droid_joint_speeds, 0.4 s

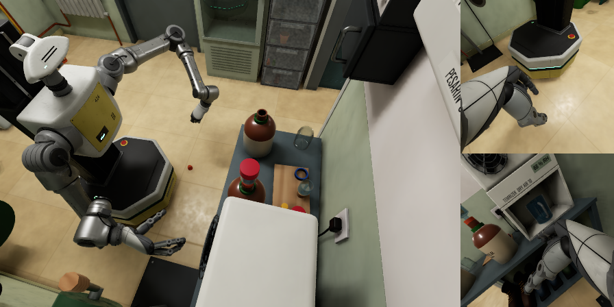R joints 14 24 25 143 38 -87 82, 554 -374 729, 63 68 -37, 73 -69 -3, 104, tips 9 -10 133, 25 112 135, 7 113 135, -11 113 131. L joints 55 75 -81 117 104 -72 -60, 404 366 412, -22 39 -90, 43 86 27, 32, tips 13 -18 134, 16 -84 135, 7 -47 81, -11 -43 72. Torso joints 328. Base. Camera 789 -525 1474, -11 52 -85, 99 17 -2

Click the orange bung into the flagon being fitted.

[0.00, 0.00, 0.00, 0.00, 0.00, 0.00, 0.00, 0.00, 0.000, 0.000, 0.000, 0.000, 0.000, 0.000, 0.000, 0.000, 0.000, 0.000, 0.000, 0.000, -0.18, -0.46, -0.19, -0.21, -0.20, 0.16, -0.25, 0.69, 0.000, 0.000, 0.000, 0.000, 0.000, 0.000, 0.000, 0.000, 0.000, 0.000, 0.000, 0.000, -0.001, 0.000, 0.000, 0.000]
